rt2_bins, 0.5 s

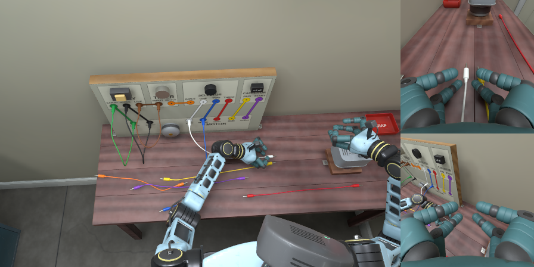R 471 -293 1139, 79 45 -42, 50 -87 0, 25, tips 19 -21 109, 19 21 110, -19 17 131, -19 -17 131. L 513 -136 828, 5 -86 -51, -100 -5 0, 25, tips 19 20 109, 19 -21 109, -19 -17 131, -19 16 132. Base. Camera 29 167 1996, 46 -3 -89, -6 -100 0

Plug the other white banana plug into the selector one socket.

0 128 128 128 128 128 128 198 128 128 128 128 128 128 128 128 128 128 128 128 129 117 128 122 127 129 197 128 128 128 128 128 128 128 128 128 128 129 126 128 128 128
